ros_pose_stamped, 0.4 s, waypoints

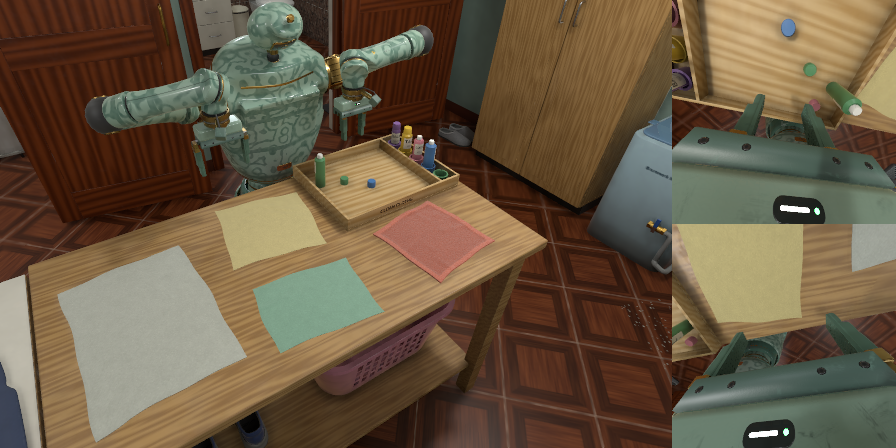R 424 -289 194, -1 0 -100, 0 -100 0, 110. L 406 132 158, 1 1 -100, 1 -100 -1, 52. Base. Camera 1393 -556 795, -65 41 -64, 53 85 0
right_pose: {position: {x: 0.4244, y: -0.2889, z: 0.1938}, orientation: {x: -1.000, y: -0.001, z: 0.006, w: 0.002}}
right_gripper: {position: 0.1100}
left_pose: {position: {x: 0.4062, y: 0.1315, z: 0.1585}, orientation: {x: -1.000, y: -0.003, z: -0.004, w: 0.004}}
left_gripper: {position: 0.0523}
base: {forward: 0.0000, left: 0.0000, turn_left: 0.000}

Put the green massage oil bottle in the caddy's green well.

right_pose: {position: {x: 0.4363, y: -0.3253, z: 0.1796}, orientation: {x: -1.000, y: 0.000, z: 0.005, w: 0.002}}
left_pose: {position: {x: 0.4112, y: 0.0085, z: 0.1475}, orientation: {x: -1.000, y: -0.002, z: -0.006, w: 0.001}}
base: {forward: 0.0002, left: -0.0003, turn_left: 0.000}
